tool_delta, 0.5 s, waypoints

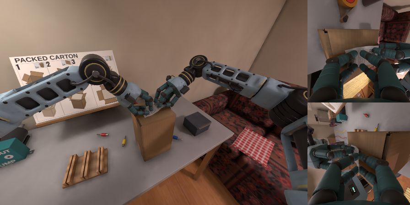R 22 251 351, -73 58 -36, 52 82 25, 0, tips 18 -5 130, 19 5 130, -19 5 129, -19 -5 130. L -29 256 326, 56 79 27, 71 -62 34, 3, tips 19 10 131, 19 -10 131, -19 -9 131, -19 9 131. Base. Head -10 35. Camera 530, 0 58 82, 100 0 0

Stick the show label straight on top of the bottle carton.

R500500500t500496500i500503500m500504500r500497500 L500498504500500500501t500500500i500499501m500498500r500500500 B500500500
